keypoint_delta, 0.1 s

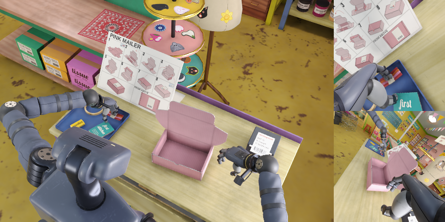R 245 1164 703, -10 98 14, -59 -17 79, 46, tips 15 17 124, 24 77 125, 6 78 125, -10 40 66, -22 39 59. L -255 1302 1059, -6 99 -9, -50 -11 -86, 46, tips 15 -16 124, 24 -77 125, 7 -77 125, -10 -40 66, -22 -39 59. Base. Camera 2190, 1 76 64, 100 -1 0

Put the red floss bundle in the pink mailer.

R500500500497499504502500497t500500500i499500500r500500500l500500500 L503488502508505513508496514t500500500i500500499m499500501r500500500l500500500 B500500500
